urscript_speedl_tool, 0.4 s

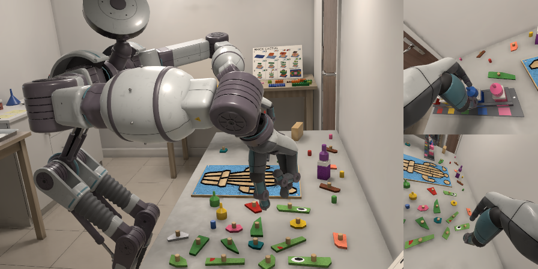R 124 364 732, 0 100 0, 77 0 64, 25, tips 21 26 154, 23 89 155, 9 54 93. L 214 458 1536, 0 100 -2, -99 0 -17, 20, tips 22 -30 153, 23 -86 155, 9 -55 92. Base. Camera 557, -2 29 96, 100 8 0

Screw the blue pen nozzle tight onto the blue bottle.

speedl(in_tool([0.000, 0.000, 0.000, 0.00, 0.00, 0.00]), a=5) # right
rq_move(201) # right
set_thumb([0.000, 0.000, 0.000]) # right
set_index([0.000, 0.000, 0.000]) # right
set_middle([0.000, 0.000, 0.000]) # right
speedl(in_tool([0.000, 0.003, 0.001, 0.01, 0.01, -0.62]), a=5) # left
rq_move(213) # left
set_thumb([0.000, 0.000, 0.000]) # left
set_index([0.000, 0.000, 0.000]) # left
set_middle([0.000, 0.000, 0.000]) # left
set_base([0.000, 0.000, 0.000])
